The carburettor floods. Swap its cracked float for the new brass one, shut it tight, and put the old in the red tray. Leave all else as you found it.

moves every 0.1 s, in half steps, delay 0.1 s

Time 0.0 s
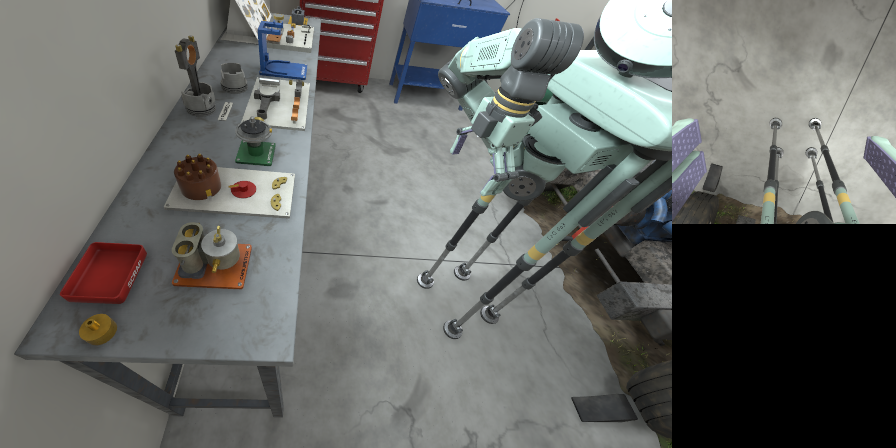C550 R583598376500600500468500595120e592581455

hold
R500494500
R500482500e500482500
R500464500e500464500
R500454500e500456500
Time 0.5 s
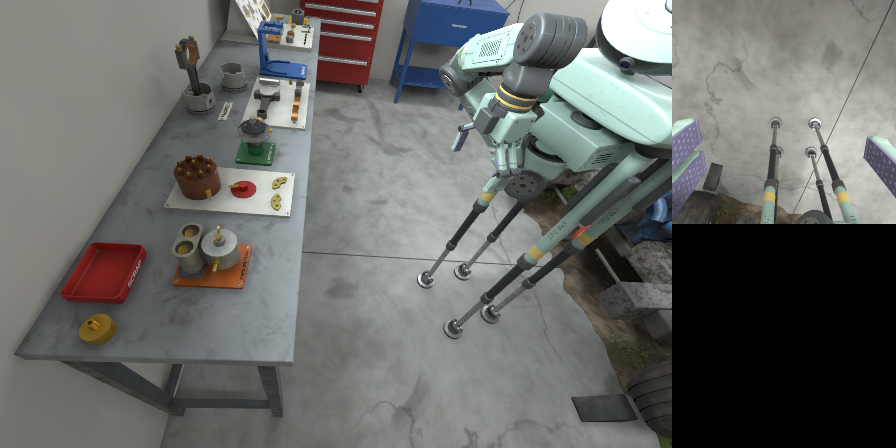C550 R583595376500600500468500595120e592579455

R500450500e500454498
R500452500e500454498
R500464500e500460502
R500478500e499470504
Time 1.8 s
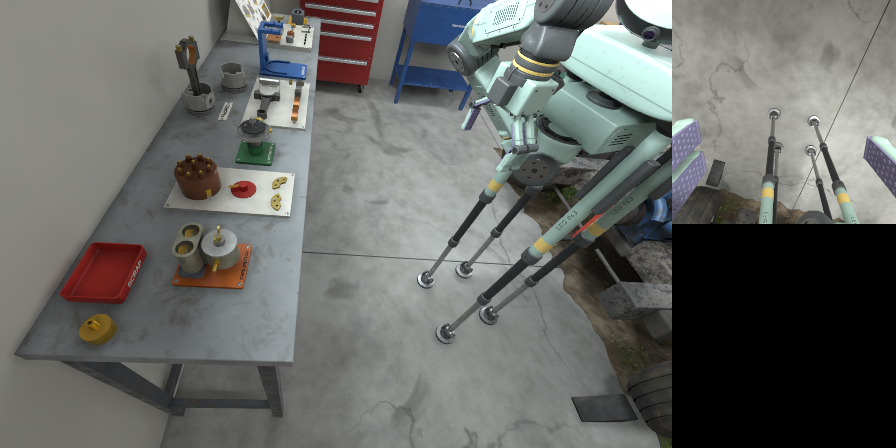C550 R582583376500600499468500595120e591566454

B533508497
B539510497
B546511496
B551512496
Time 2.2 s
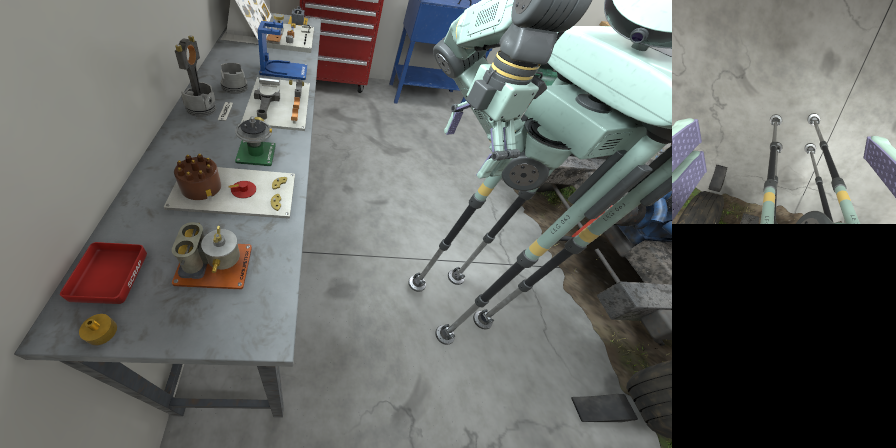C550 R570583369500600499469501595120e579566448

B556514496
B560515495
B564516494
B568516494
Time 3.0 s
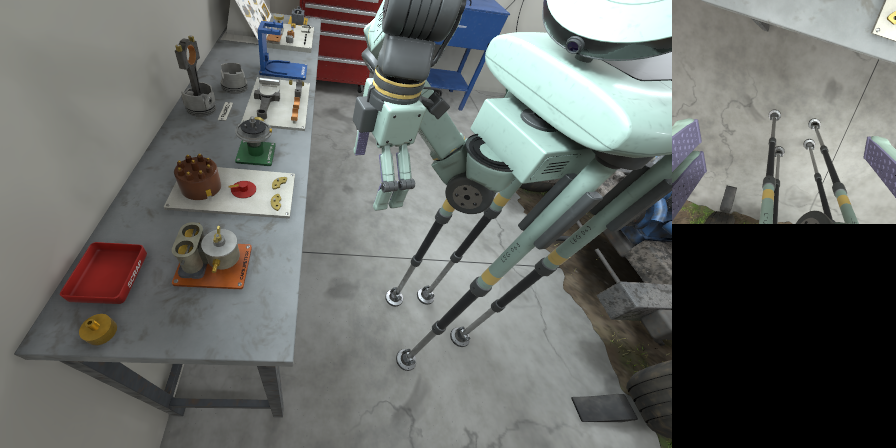C550 R520583345500600500472500596120e532566423

B562515495
B558514496
B553513496
B549512496
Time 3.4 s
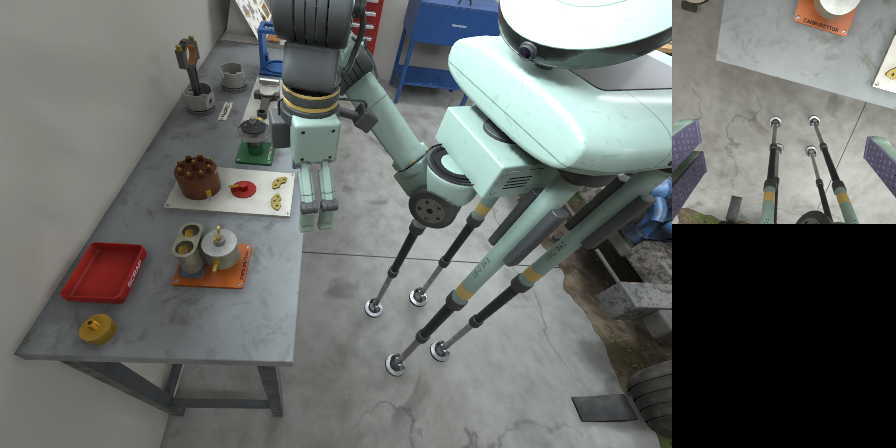C550 R494583332500600500473500596120e508566411

B542510496
B536508497
B527506498
B520505498
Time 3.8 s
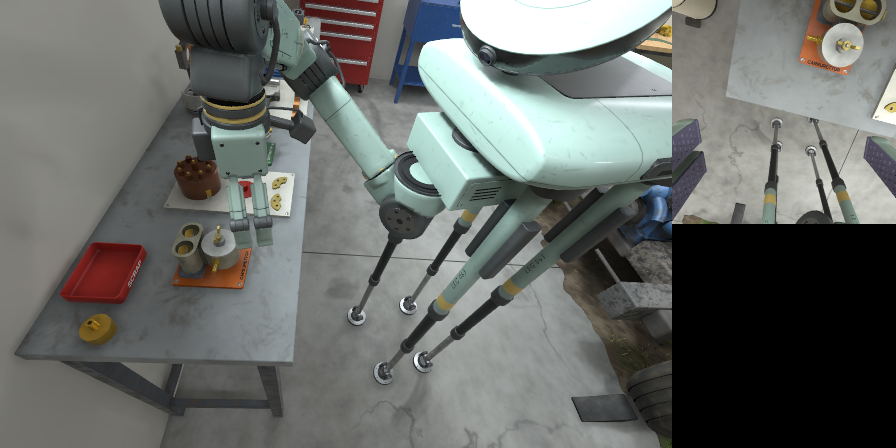C550 R476583324500600500475500597120e491566402

B512503499
hold
hold
hold
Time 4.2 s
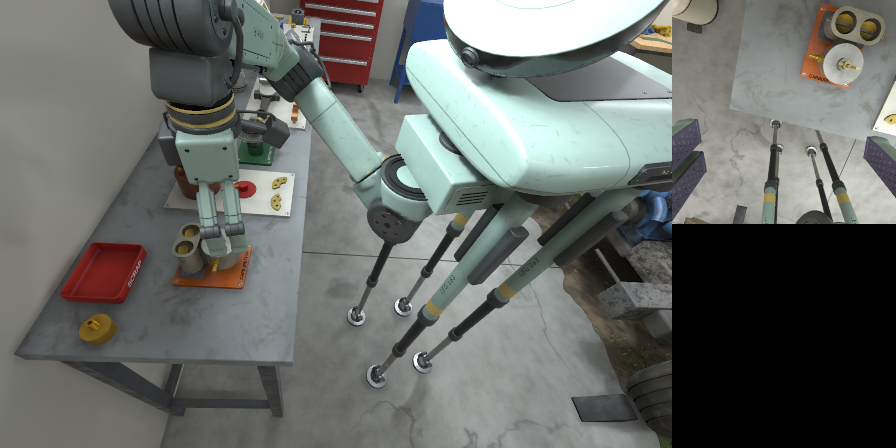C550 R471583322500600500475500597120e486566400

hold
hold
hold
hold
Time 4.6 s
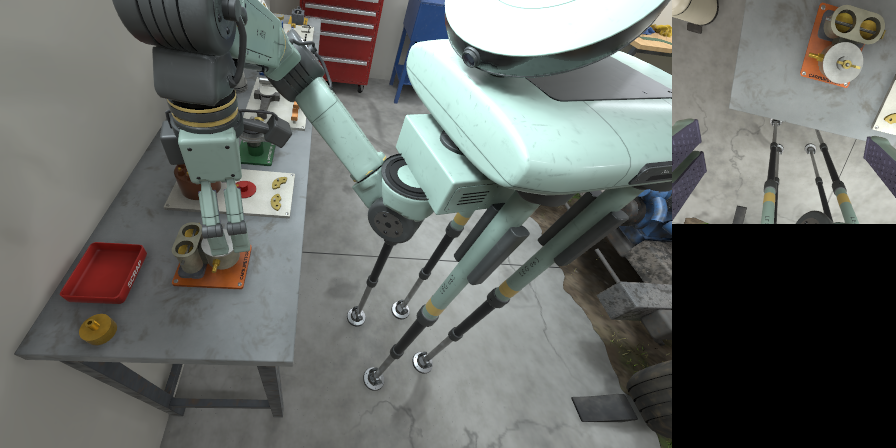C550 R471583322500600500475500597120e486566400

R498512510500510500500
R493528519500520500500
R489540528500528500500
R488546532500534500500
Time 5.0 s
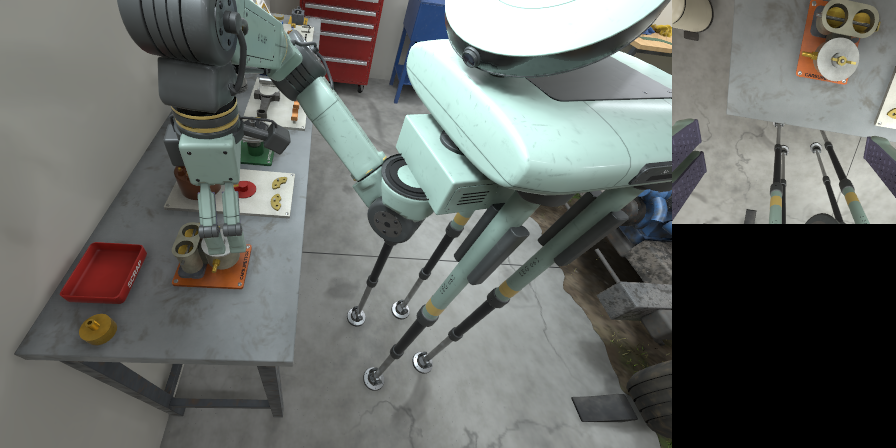C550 R470587325500600500484500599120e487567403

R489550536500538500500
R489550536500536500500
R487550536500536500500e525510541
R487548534500534500500e527508538
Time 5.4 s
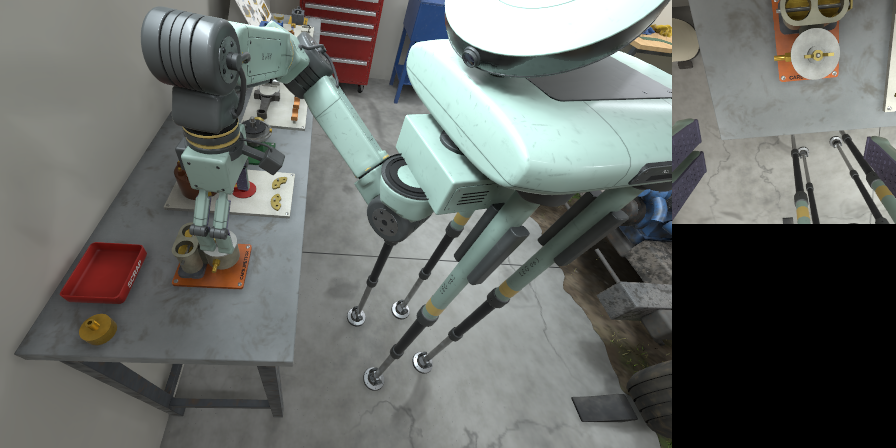C550 R468598333500600500512500599120e490570412

R491538527500528500500e517510529
R495528519500520500500e501520519
R498514510500510500500e496516509
Re496508501
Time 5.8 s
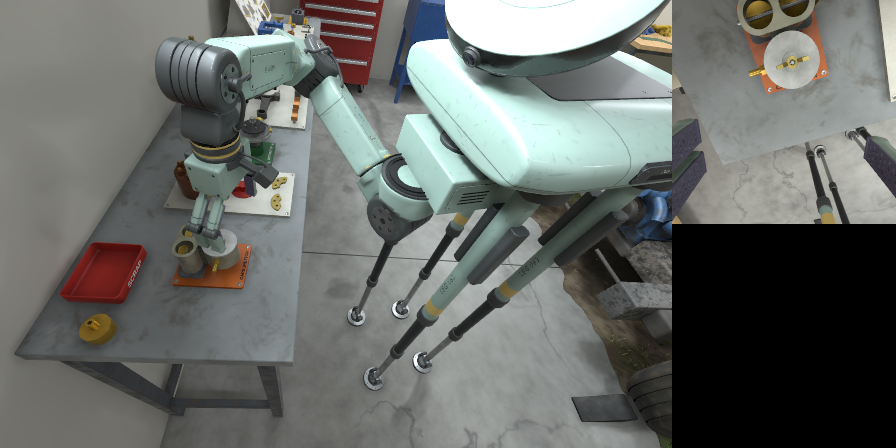C550 R466606338500600500531500595120e494573419

R500498500
hold
R498502500500500500460
R491506502500500500460
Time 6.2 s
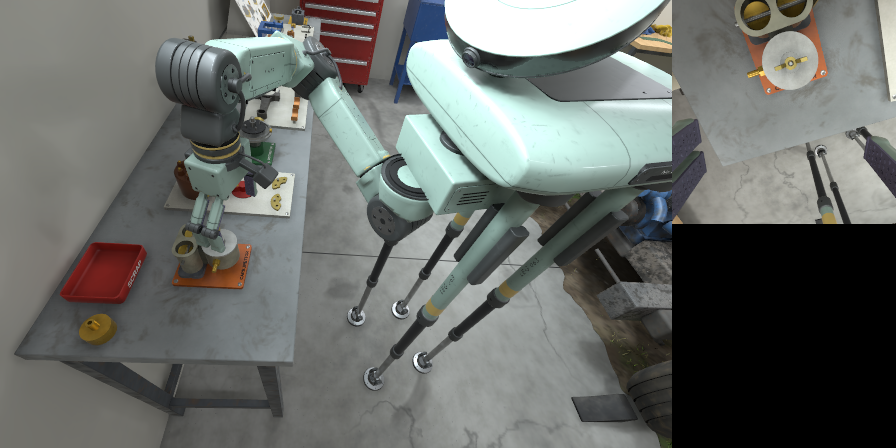C550 R466606338500600500531500595120e493574419

R482512506500500500460
R475516508500500500460
R475516508500500500460
R477514509500500500460
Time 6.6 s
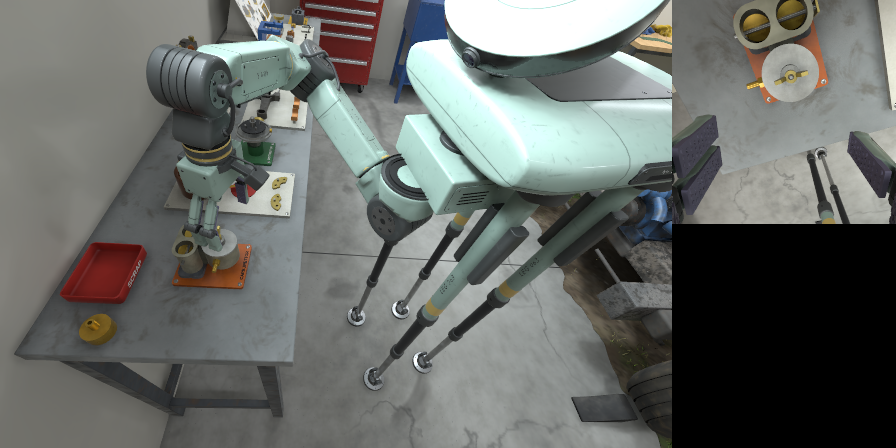C550 R462608339500600500531500595096e492576420

R477514509500500500460
R478516507500500500460
R478516507500500500460
R477514509500500500460
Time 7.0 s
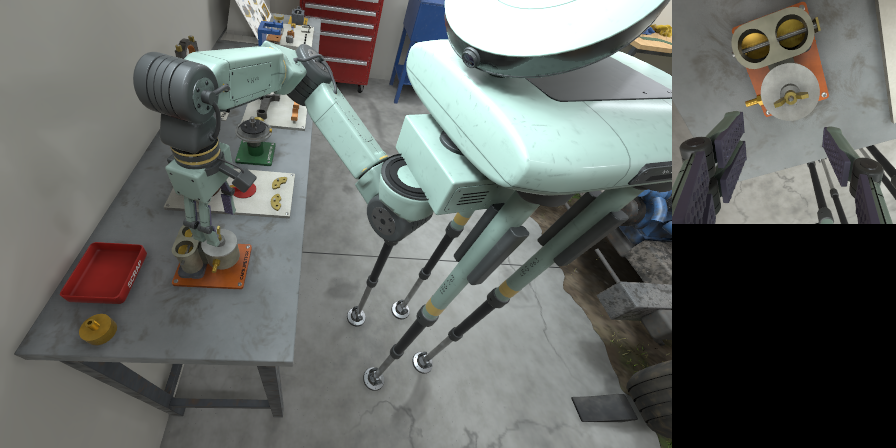C550 R457612341501600500531500595060e491578420

R477514509500500500460
R476514506501500502460
R478516507501500502463
R478516507
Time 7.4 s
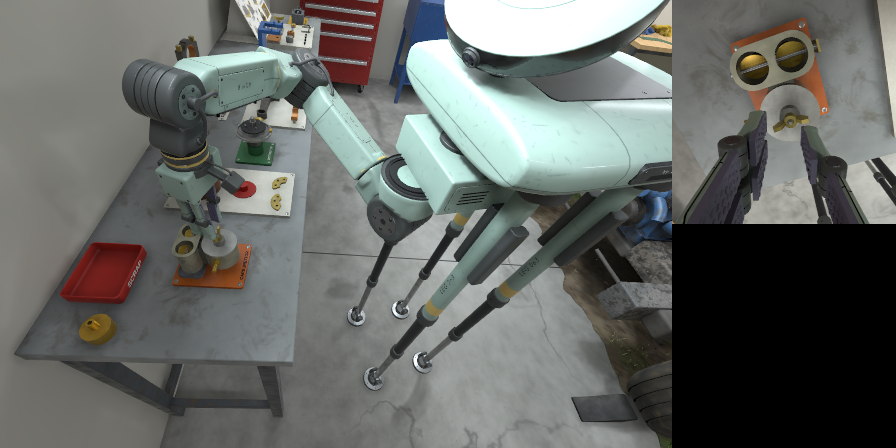C550 R452615343500600500531500595023e489580420

R477516509
R478518507
R478522507
R486532505
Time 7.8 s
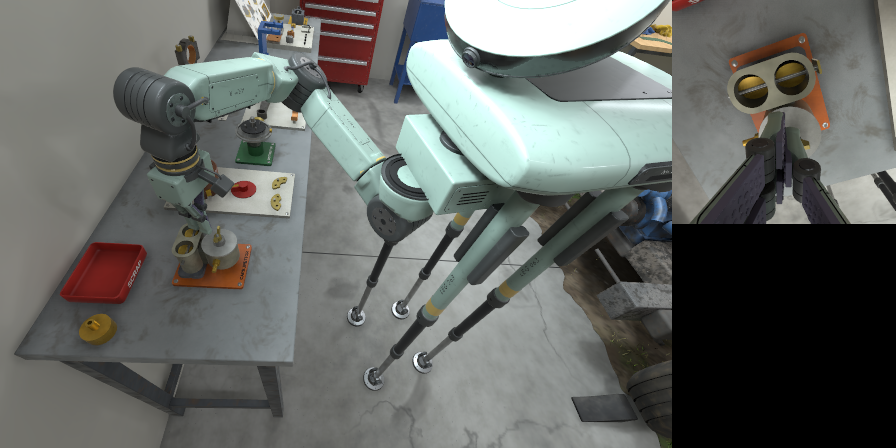C550 R447619344500600500531500595000e488583420

R496536499
R508524484e496502499
R520508470e495490488
R528500470e497488489
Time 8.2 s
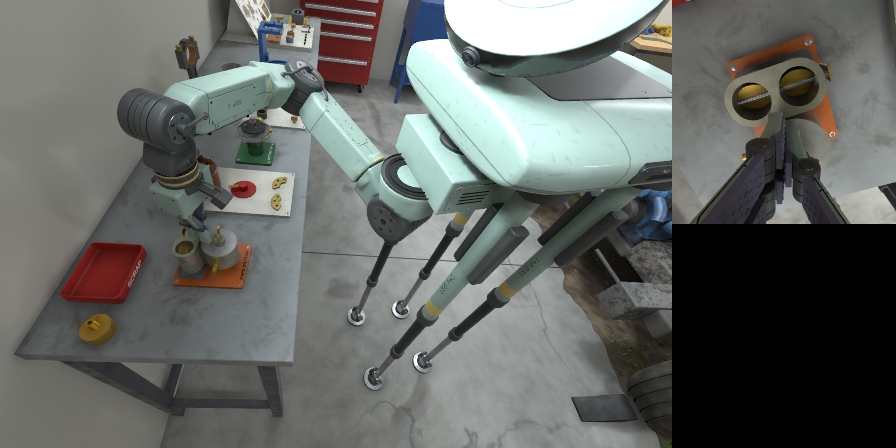C550 R447625342500600500531500595000e487585421

R535500476
R540498488
R542498498
R541498508
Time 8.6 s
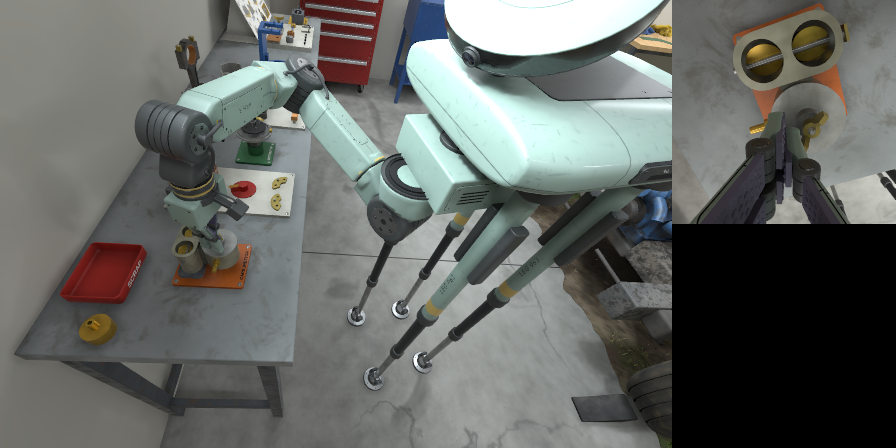C550 R455624338500600501531500595000e487583420

R538500520
R531500531
R517500537
R498500539
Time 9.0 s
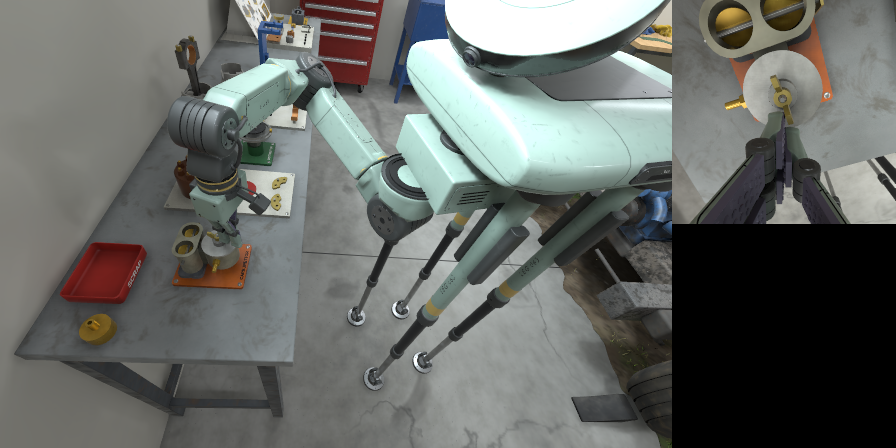C550 R462624343499600500531500595000e492584425

R479500534
R465500524
R458500518
R455500515
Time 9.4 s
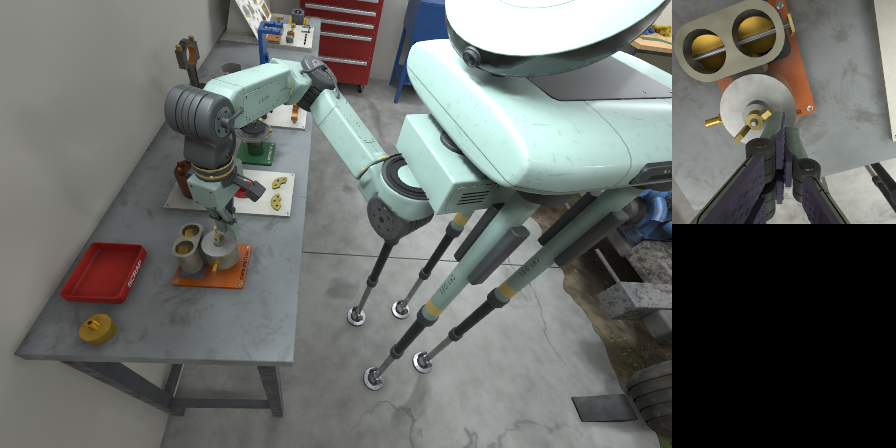C550 R458624349500600500531500595000e494587428

R456500511500500500500
R461500500
R464500487
R474500473e482488475
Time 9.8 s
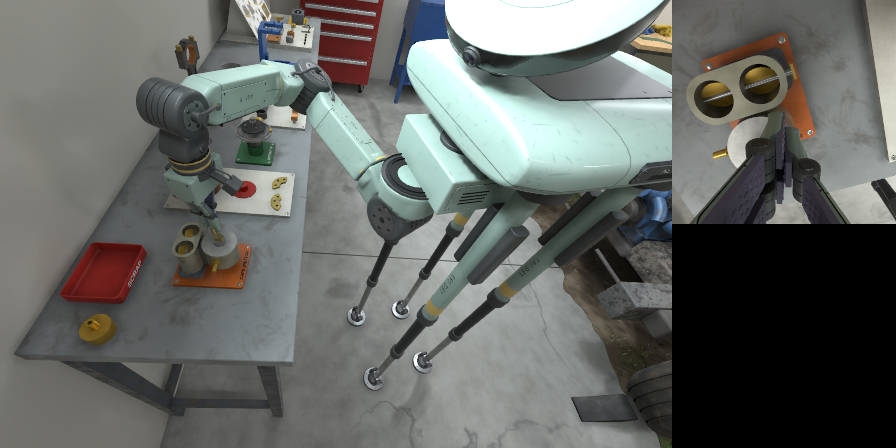C550 R448624351500600500531500595000e491588427

R487500462
R505500458
R519500459
R529500466
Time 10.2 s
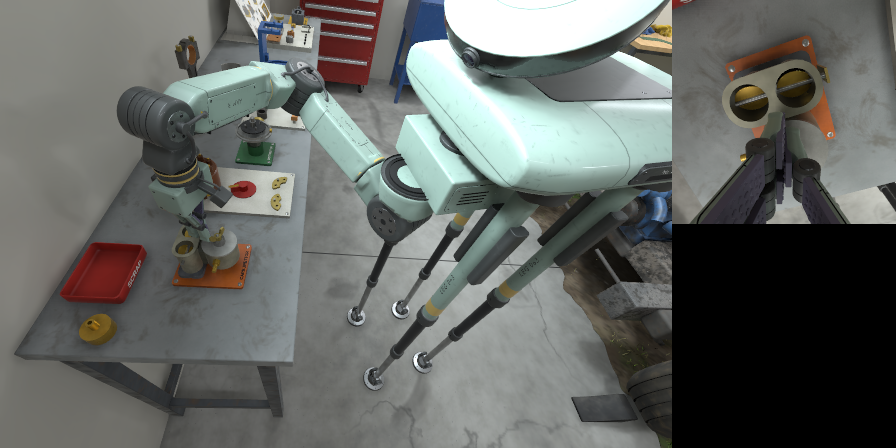C550 R447624343500600500531500595000e487586421

R536500474
R539500485
R542500496
R541498508
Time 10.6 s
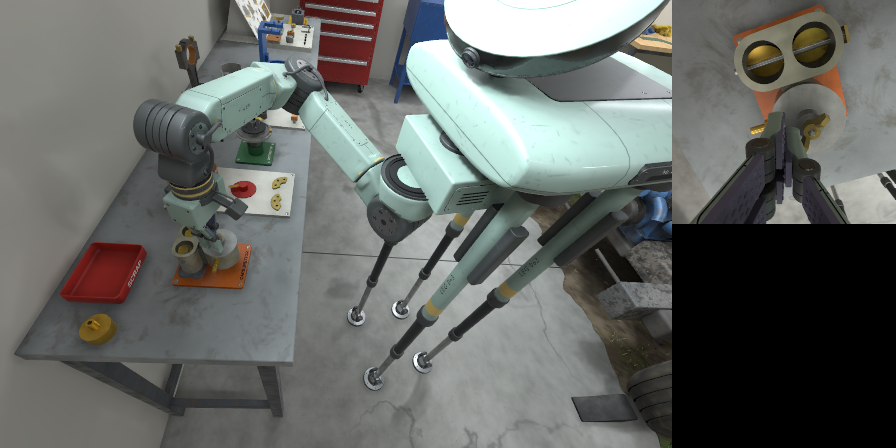C550 R454624338500600500531500595000e487584419

R539498518
R532500529
R520500536
R499500537
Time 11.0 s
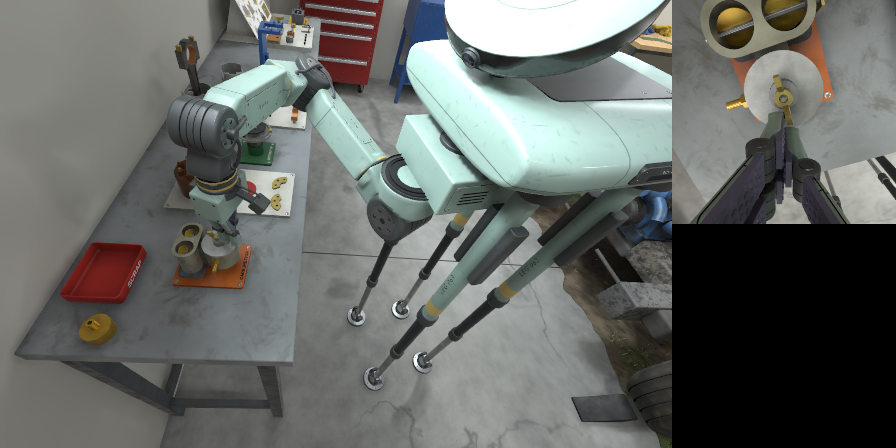C550 R462624343499600500531500595000e491585424

R480500536
R468500527
R460500521
R455500515
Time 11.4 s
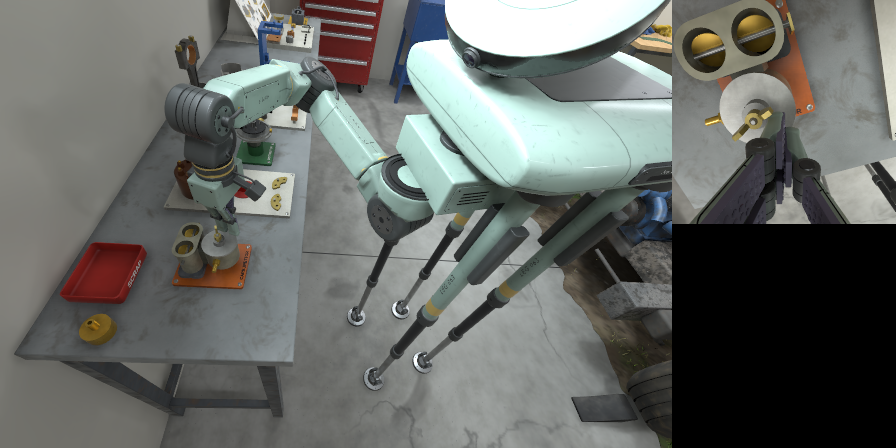C550 R458624349500600500531500595000e494587428

R458500510
R461500500e489494487
R463500491
R473500475
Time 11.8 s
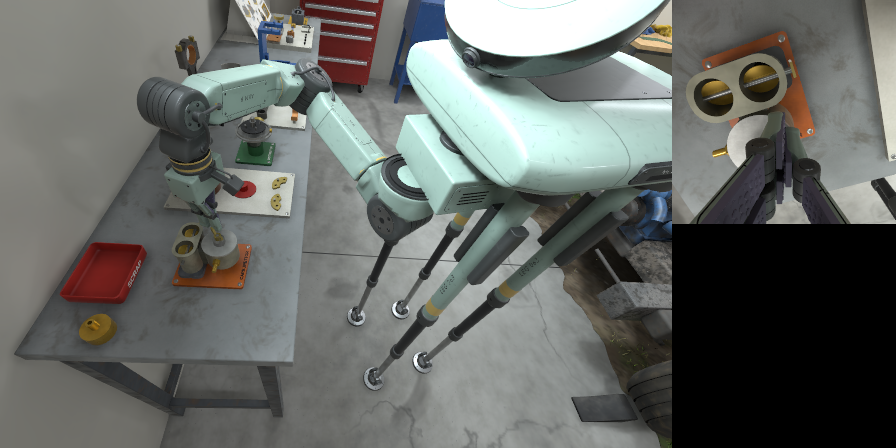C550 R448624351500600500531500595000e492588427

R485500463
R501500457
R514500460
R515500475
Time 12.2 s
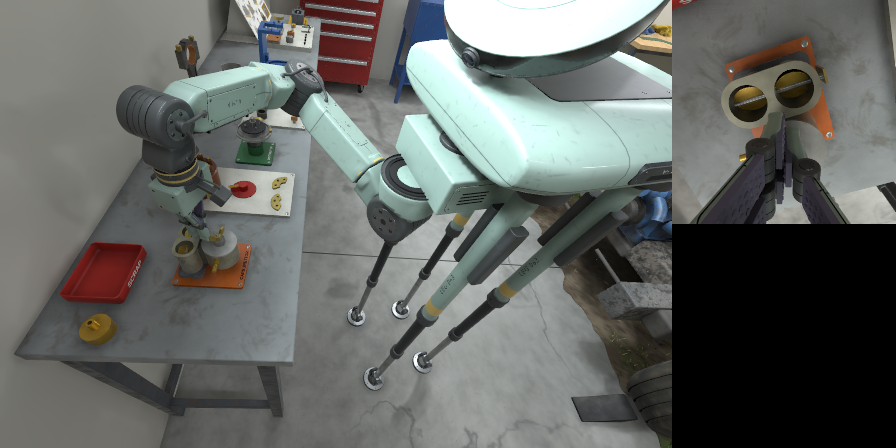C550 R447624343500600500531500595000e487586421

hold
hold
hold
R515500489
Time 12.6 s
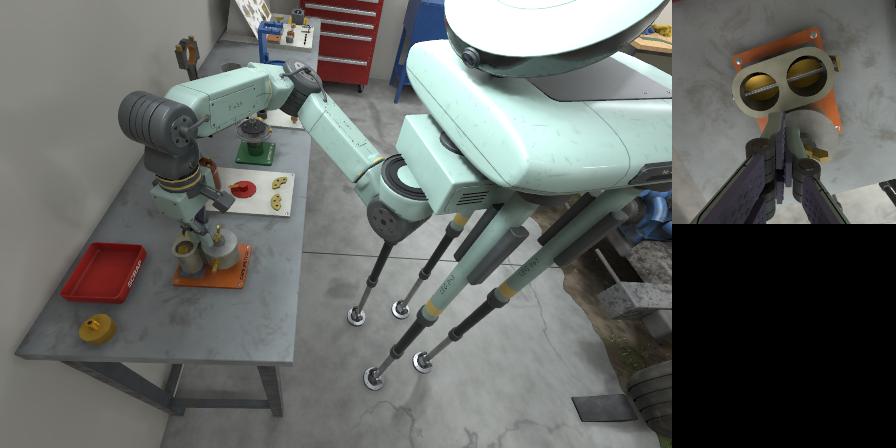C550 R448624341500600500531500595000e486586420

R530500481
R537500485
R541498494
R544498505
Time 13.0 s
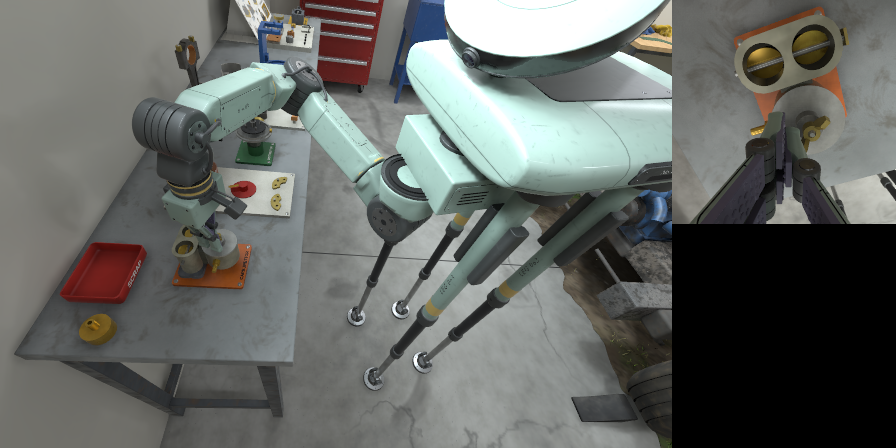C550 R454624338500600500531500595000e486585419

R541500517
R530500528
R522500536
R503500538
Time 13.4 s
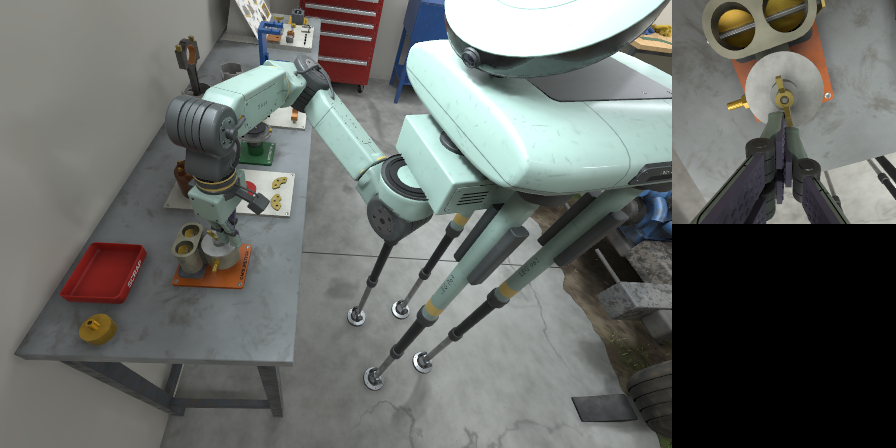C550 R462624342499600500531500595000e490585424

R484500537
R468500529
R461500517
R455500513
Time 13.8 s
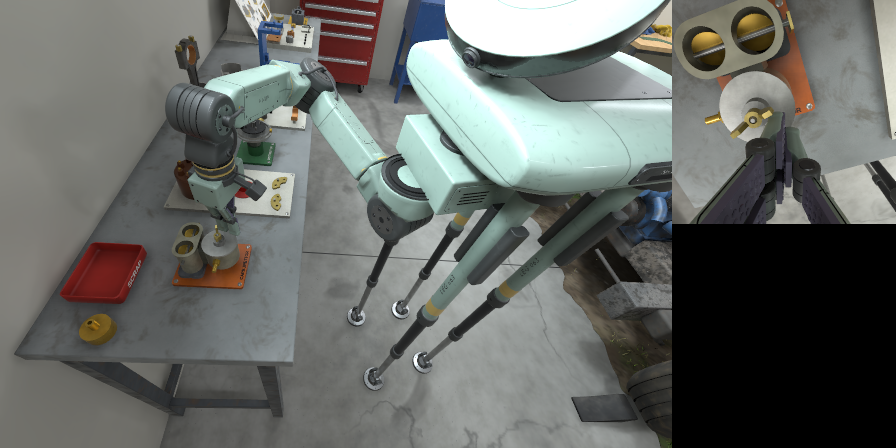C550 R458624349500600500531500595000e493588428

R458502512e493498494
R460500504
R461498492
R471500478
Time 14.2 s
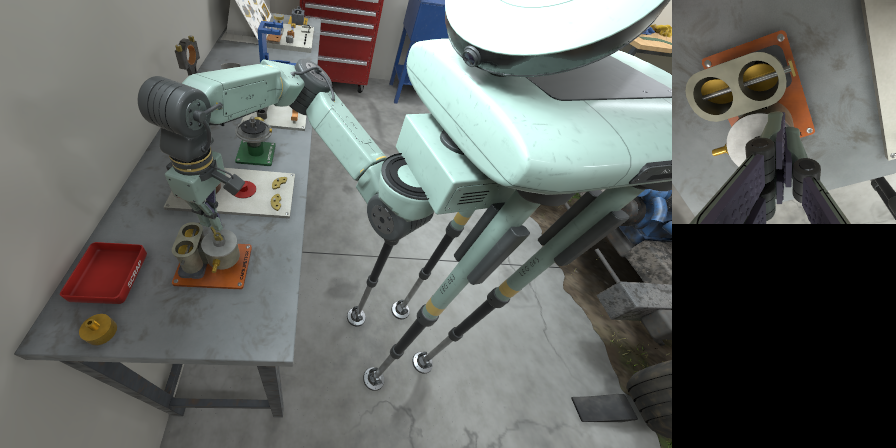C550 R449624351500600500531500595000e491588427

R484500465
R500500459
R513500458
R526500463
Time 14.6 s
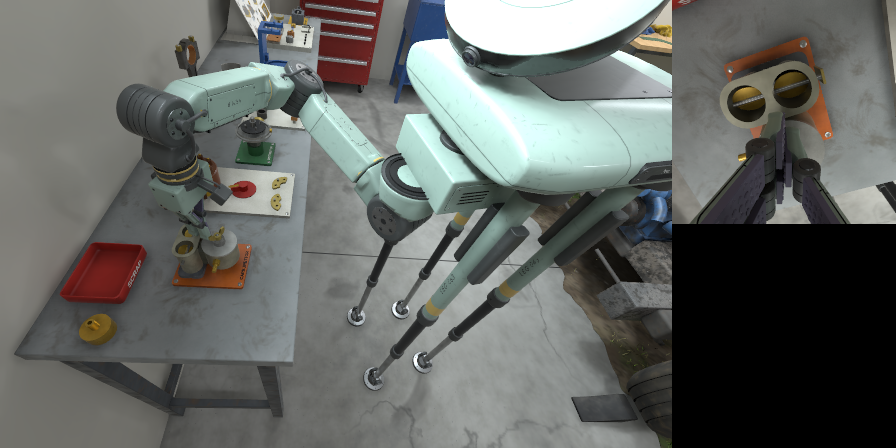C550 R446624344500600500531499595000e487587421

R535500470
R540500481
R541500494
R542500505
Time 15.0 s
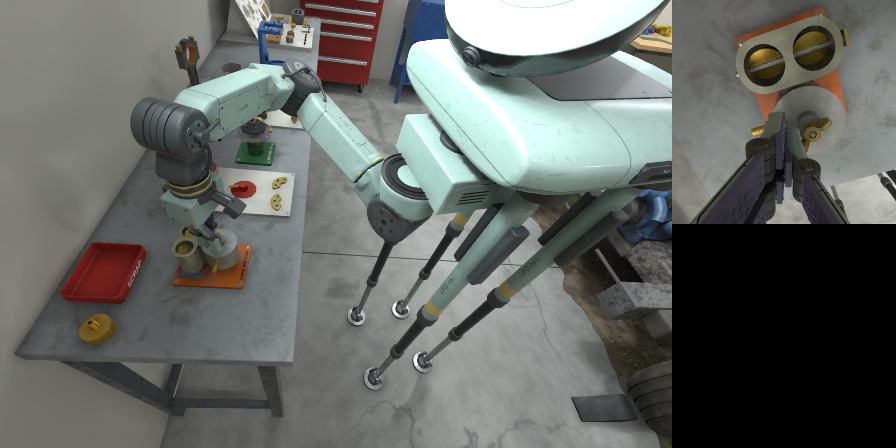C550 R454624338500600500531500595000e486585419

R542498515
R532500527
R522500535
R505500538
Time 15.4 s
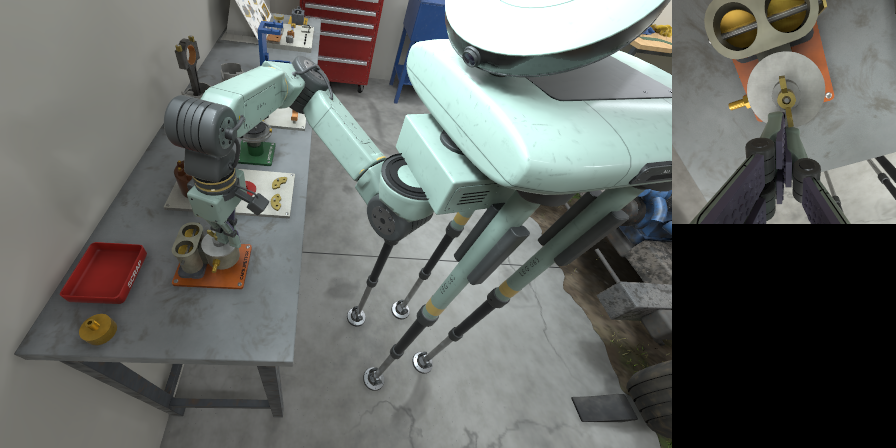C550 R462624342499600500531500595000e490586424

R488500538
R472500530
R460500519e500502500
R455500515
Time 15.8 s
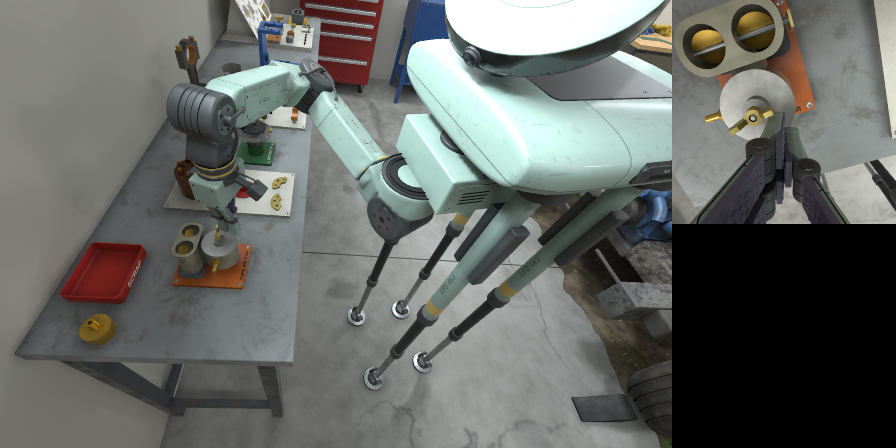C550 R458624349500600500531500595000e493588429

R458500512
R460500504
R460500494
R468500479
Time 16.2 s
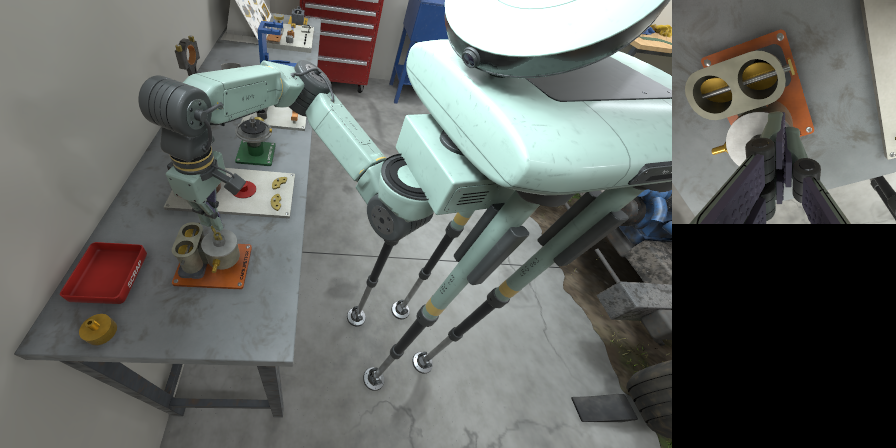C550 R449624351500600500531500595000e491589427

R482500465
R498500458
R513500458
R524500463
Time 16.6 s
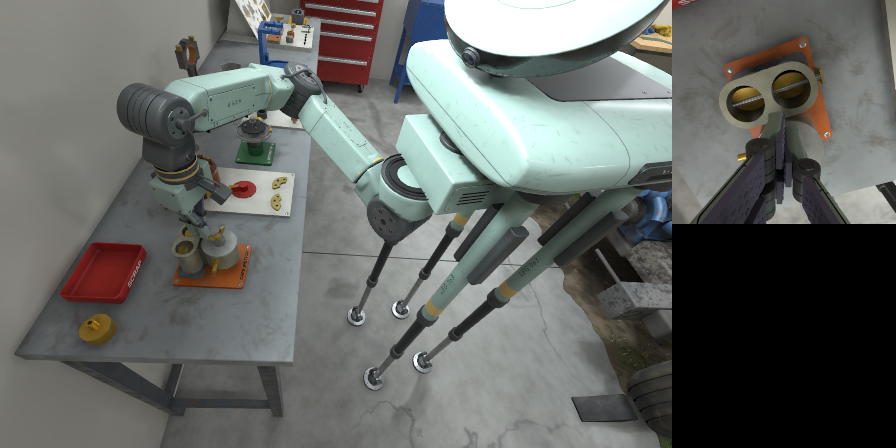C550 R446624344500600500531500595000e486588422

R531498469
R536498478
R541500492
R542500505
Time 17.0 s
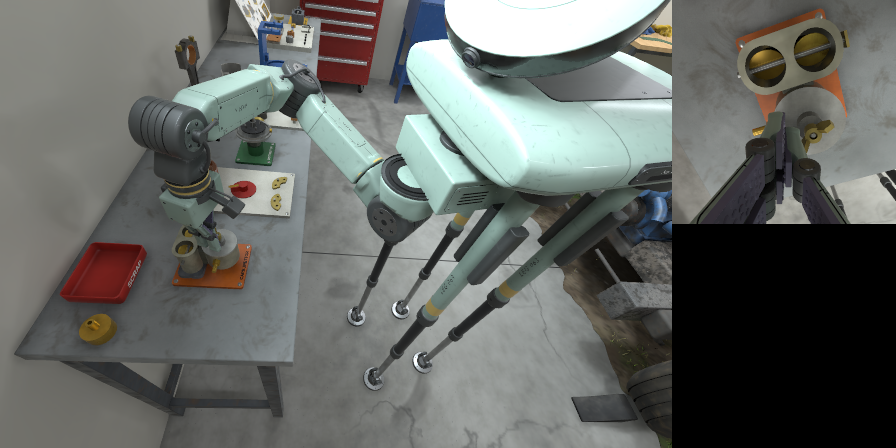C550 R453623338500600500531500595000e485586419

R540500512
R528500513
R513500507500500498526
hold
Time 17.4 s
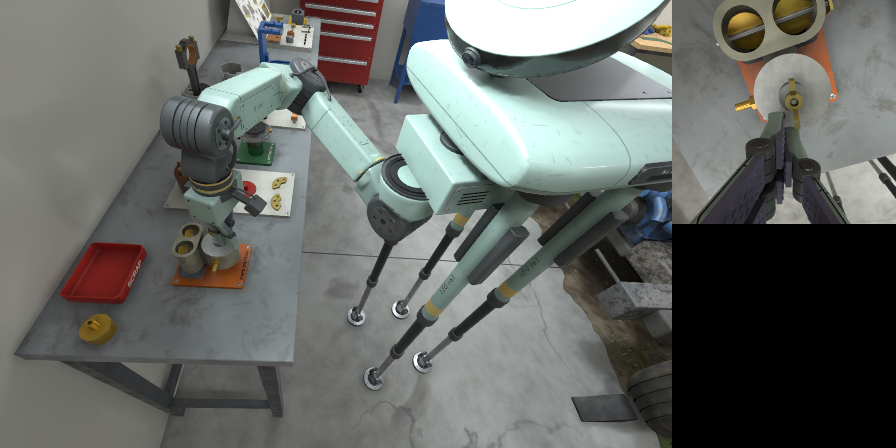C550 R461623340499600500531500595000e488586423

hold
hold
hold
hold
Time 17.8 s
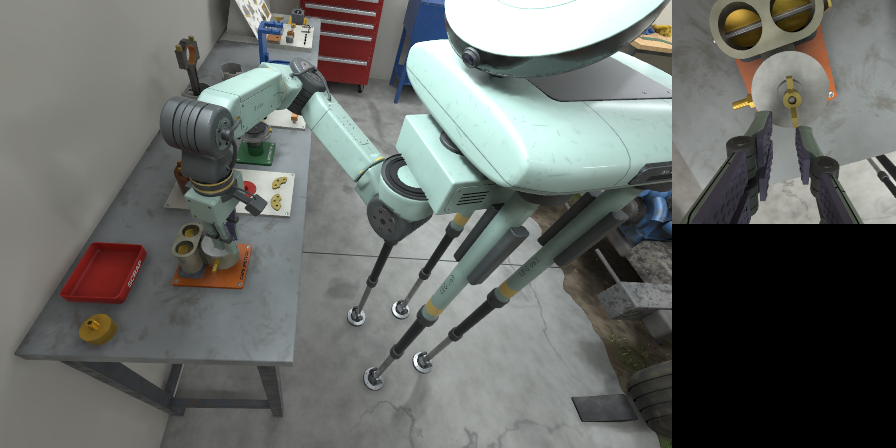C550 R461623340500600500531499595024e488586423

R498500501
R485502509
R471502517
R466504518e504504507
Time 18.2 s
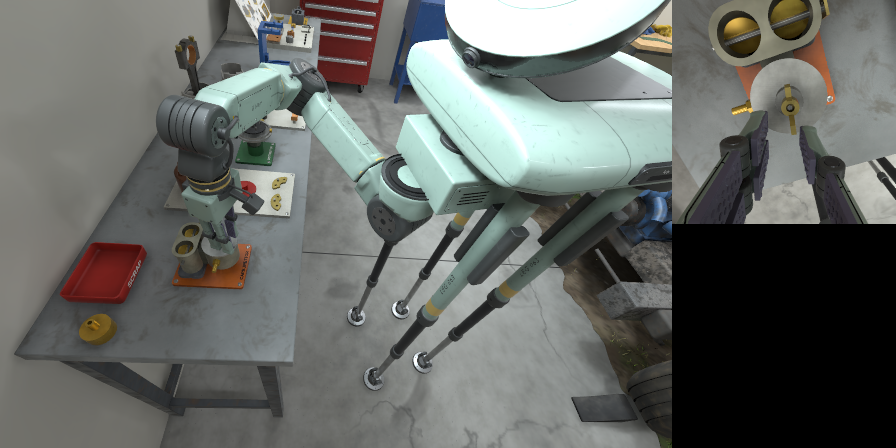C550 R459624341500600501531499595026e488586423

R471504517
R483502510
hold
R500500500500500502500
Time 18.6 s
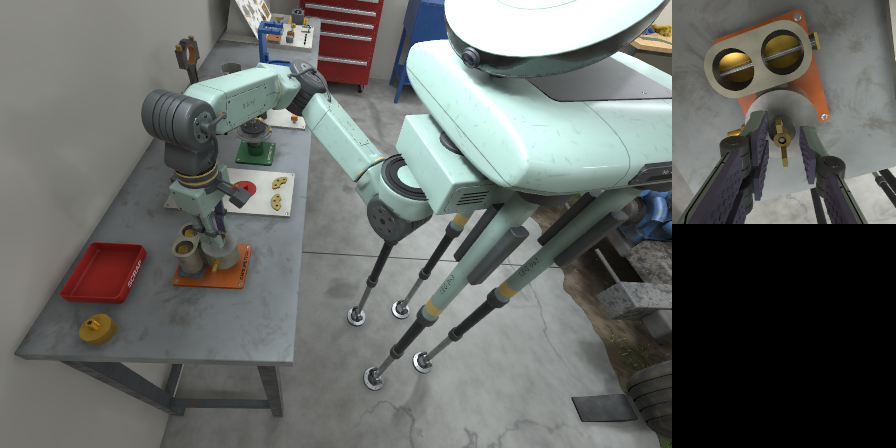C550 R454624344501600500531500595026e489587424

hold
R500500500500500500482
hold
hold
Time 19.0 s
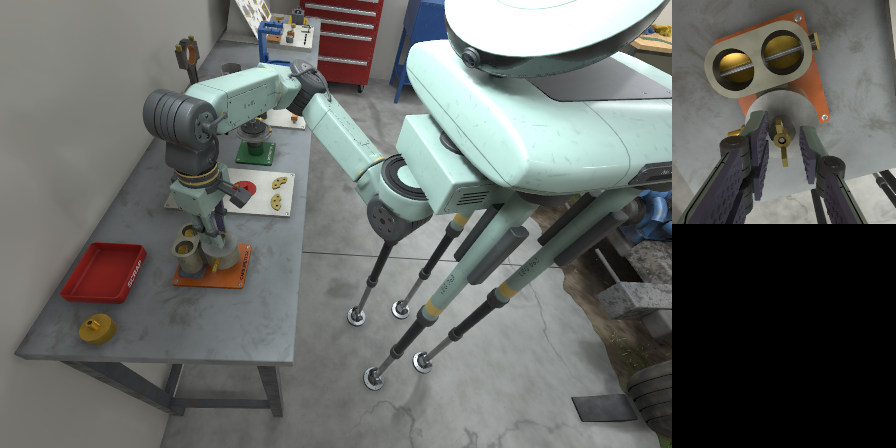C550 R454624344500600500531500595025e489588424

hold
hold
hold
hold
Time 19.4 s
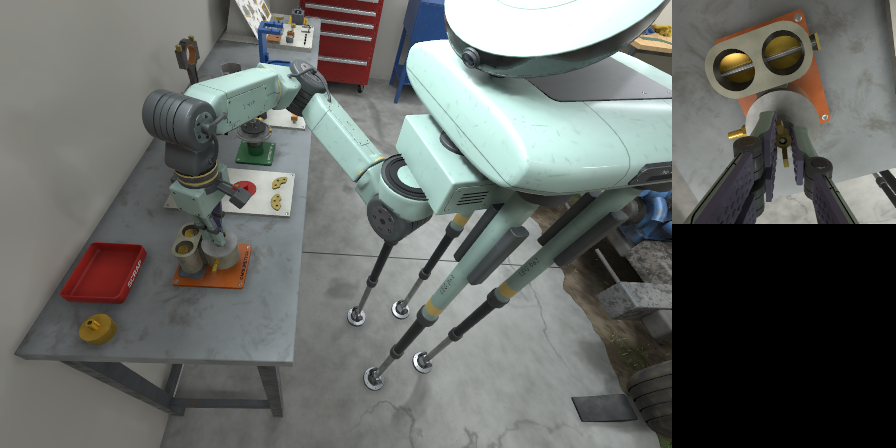C550 R454624344500600500531500595011e489587424

R500498500500500500495
R500494500
R503476497
R507458489
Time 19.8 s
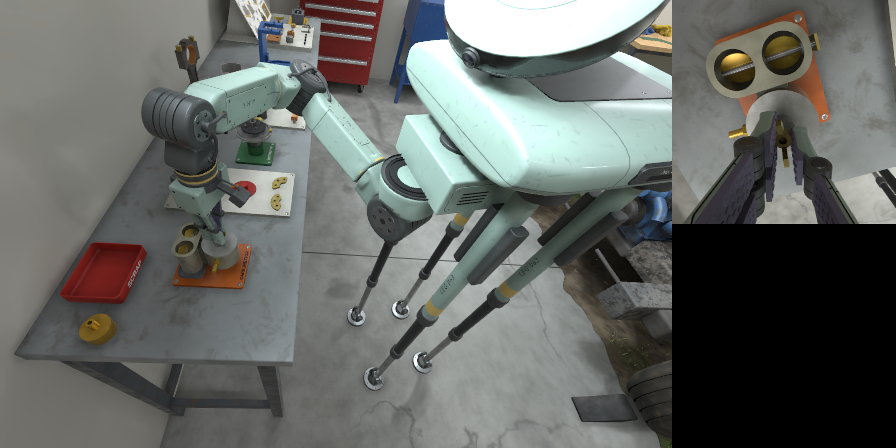C550 R454623344500600500531500595011e489587424

R520458462
R531474434
R541498413
R546520410
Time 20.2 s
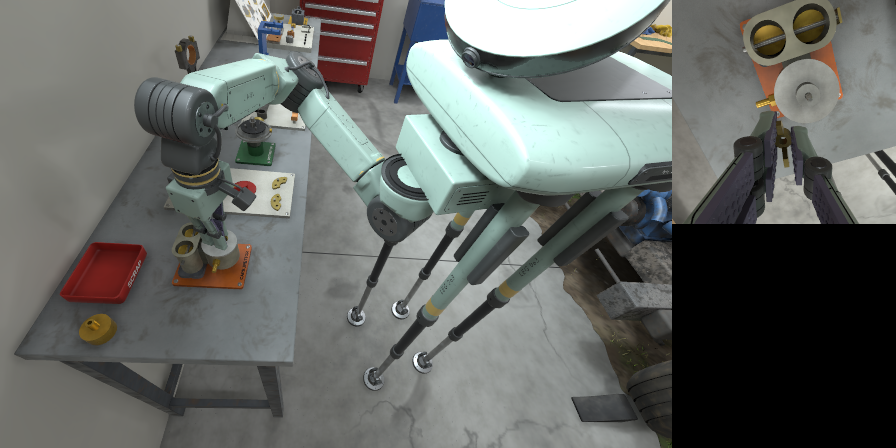C550 R459616334500600501531500595011e486581418

R541548420
R533572434e456534464
R522594456e455556476
R510606476
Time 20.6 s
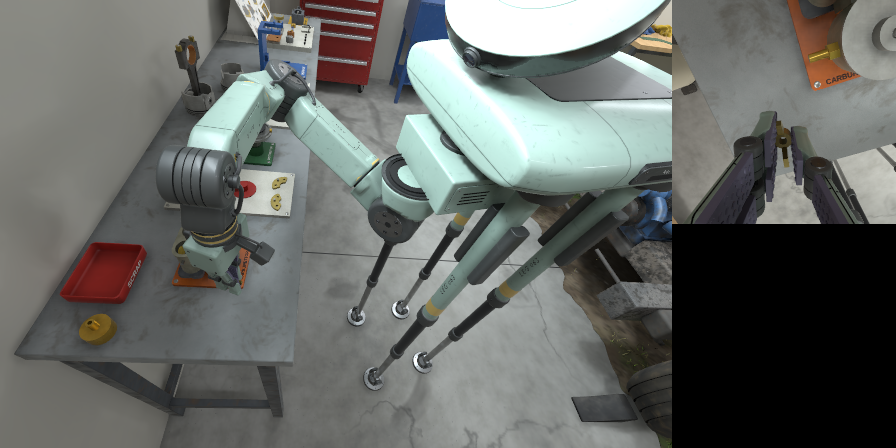C550 R467628318500600501531499595011e478582406

R504600491
R502586499
R500560500
R500532500
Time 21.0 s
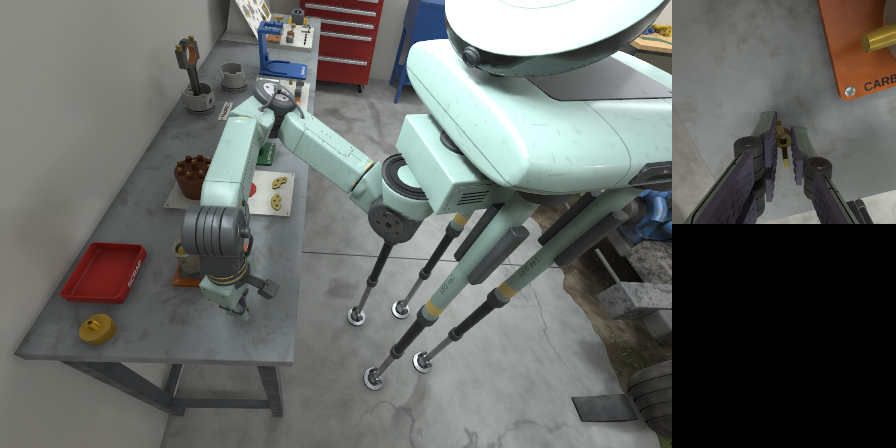C550 R468649316500600500531499595011e473592405

R502514500
hold
hold
hold
R498500500500500500515
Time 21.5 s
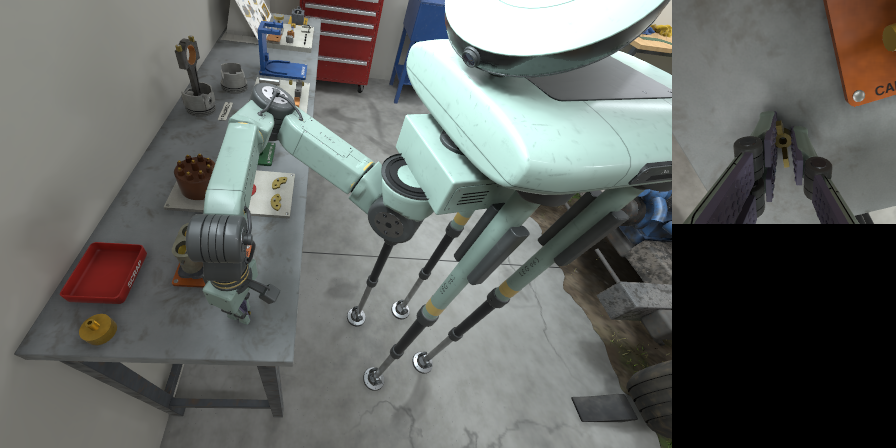C550 R468651316500600500531500595011e472594406

hold
R500500500
hold
hold
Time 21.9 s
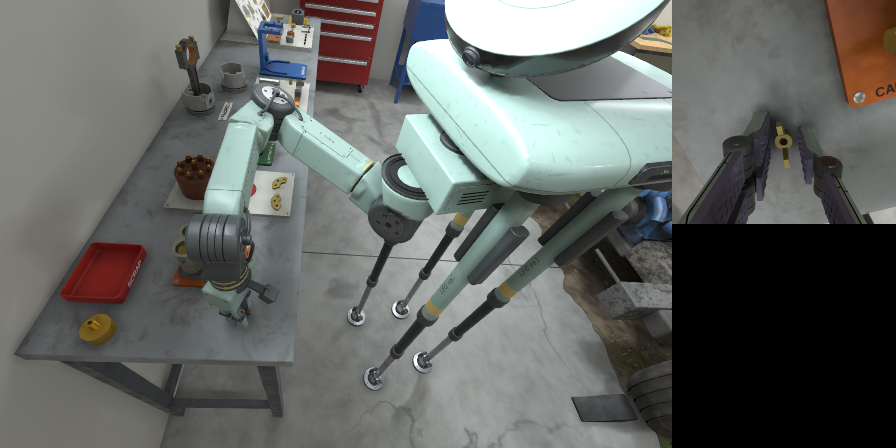C550 R468651316500600500531500595026e472594406

hold
R500484500
R500456500
R500428502
